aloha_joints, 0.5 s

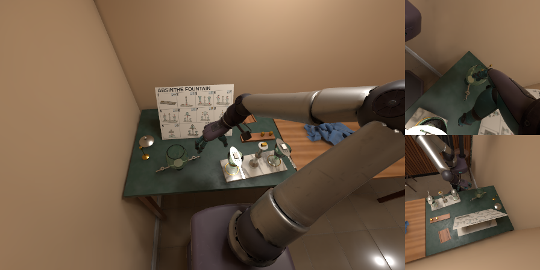R joints 58 35 65 116 6 50 -97, 393 75 209, 0 -1 -100, -11 99 -1, 96, tips 15 -12 123, 24 106 124, 6 107 125, -10 40 66, -21 39 60. Torso joints 777. Base. Camera 16 147 795, 61 -5 -79, -8 -100 0
[1.005, 0.611, 1.137, 2.022, 0.113, 0.878, -1.694, 1.00, 0.015, -0.012, 0.123, 0.024, 0.106, 0.124, 0.006, 0.107, 0.125, -0.010, 0.040, 0.066, -0.021, 0.039, 0.060, 0.777, 0.000, 0.000, 0.000]

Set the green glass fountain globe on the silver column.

[0.589, 0.648, 1.047, 1.952, 0.122, 0.651, -1.413, 1.00, 0.015, -0.012, 0.123, 0.024, 0.106, 0.124, 0.006, 0.106, 0.125, -0.010, 0.040, 0.066, -0.021, 0.039, 0.060, 0.777, 0.000, 0.000, 0.000]
